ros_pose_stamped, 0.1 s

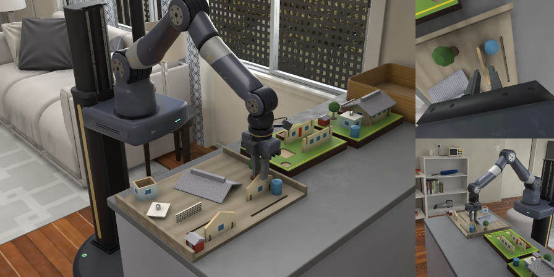R 622 -40 85, 0 0 -100, 99 -16 0, 22. Base. Camera 1328 -1075 822, -59 68 -44, 76 64 -3
pose: {position: {x: 0.6221, y: -0.0399, z: 0.0849}, orientation: {x: 0.760, y: 0.649, z: -0.002, w: 0.000}}
gripper: {position: 0.0221}
base: {forward: 0.0000, left: 0.0000, turn_left: 0.000}

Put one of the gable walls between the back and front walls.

pose: {position: {x: 0.6218, y: -0.0397, z: 0.0660}, orientation: {x: 0.760, y: 0.649, z: -0.002, w: 0.001}}
base: {forward: 0.0000, left: 0.0001, turn_left: 0.000}
